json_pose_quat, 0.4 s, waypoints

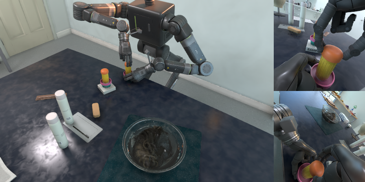R 342 65 118, 1 0 -100, 66 75 1, 36, tips 10 21 124, 25 72 125, 6 73 125, -10 43 56, -22 42 51. L 343 67 20, 2 -79 -61, -100 0 -3, 49, tips 12 -16 124, 24 -81 125, 6 -77 125, -10 -40 63, -21 -39 57. Base. Camera 1103 757 765, -59 -48 -65, -64 77 1
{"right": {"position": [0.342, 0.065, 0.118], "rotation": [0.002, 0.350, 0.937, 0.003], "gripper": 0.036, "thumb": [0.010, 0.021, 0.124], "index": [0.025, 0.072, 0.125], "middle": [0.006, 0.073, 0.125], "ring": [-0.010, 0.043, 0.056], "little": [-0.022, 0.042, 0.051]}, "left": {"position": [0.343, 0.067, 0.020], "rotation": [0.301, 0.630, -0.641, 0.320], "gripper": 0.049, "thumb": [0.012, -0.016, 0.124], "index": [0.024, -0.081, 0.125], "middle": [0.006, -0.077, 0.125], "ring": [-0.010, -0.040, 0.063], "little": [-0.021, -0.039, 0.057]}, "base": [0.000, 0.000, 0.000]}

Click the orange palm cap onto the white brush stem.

{"right": {"position": [0.342, 0.064, 0.116], "rotation": [0.004, 0.468, 0.884, -0.001], "gripper": 0.020, "thumb": [0.021, 0.065, 0.105], "index": [0.021, 0.049, 0.118], "middle": [0.005, 0.049, 0.115], "little": [-0.021, 0.041, 0.052]}, "left": {"position": [0.344, 0.068, 0.021], "rotation": [0.300, 0.633, -0.638, 0.321], "gripper": 0.034, "thumb": [0.020, -0.058, 0.109], "index": [0.022, -0.054, 0.119], "middle": [0.005, -0.054, 0.117], "ring": [-0.010, -0.040, 0.058], "little": [-0.021, -0.040, 0.053]}}
